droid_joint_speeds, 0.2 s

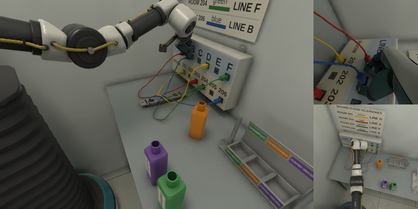R joints 63 2 44 31 -64 -90, 763 -192 195, 59 -18 -79, 30 95 1, 18, tips 16 24 124, 15 70 125, 6 44 69, -10 41 61, -22 40 56. Torso joints 405. Base. Camera 196 -625 442, 52 61 -60, 75 -66 -2

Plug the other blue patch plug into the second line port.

[-0.02, 0.00, 0.04, -0.01, -0.02, 0.02, 0.82, 0.000, 0.000, 0.000, 0.000, 0.000, 0.000, 0.000, 0.000, 0.000, 0.000, 0.000, 0.000, -0.004, 0.001, 0.005, 0.000, 0.000, 0.000, 0.00]
